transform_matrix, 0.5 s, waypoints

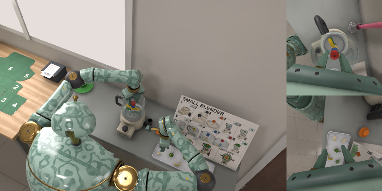R 383 -301 120, 1 0 -100, 93 38 0, 45. L 521 -57 188, 0 0 -100, 81 -59 1, 35. Base. Camera -243 -409 1318, 58 22 -78, 42 -91 5
right matrix: -0.379 0.925 0.005 0.383 0.926 0.379 -0.003 -0.301 -0.005 0.004 -1.000 0.120; gripper: 0.045
left matrix: 0.588 0.809 0.005 0.521 0.809 -0.588 -0.003 -0.057 0.000 0.006 -1.000 0.188; gripper: 0.035
base: 0.000 0.000 0.000

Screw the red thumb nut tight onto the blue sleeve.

right matrix: -0.379 0.925 0.006 0.383 0.925 0.379 -0.003 -0.301 -0.005 0.004 -1.000 0.120
left matrix: -0.522 0.853 -0.001 0.522 0.853 0.522 -0.002 -0.057 -0.001 -0.002 -1.000 0.187
